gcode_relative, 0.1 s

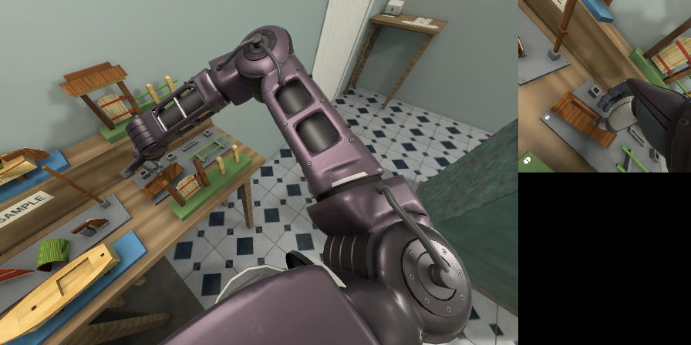R 535 72 869, 0 0 -100, 89 45 0, 16, tips 13 25 105, 20 54 106, 6 54 105, -8 34 55, -18 33 50. Base. Camera 114 -38 1284, 50 -30 -81, -51 -86 0

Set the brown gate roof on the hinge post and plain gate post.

G91 G1 X-0.4 Y0.3 Z-2.4 A0.0 B0.0 C0.0 S16.6
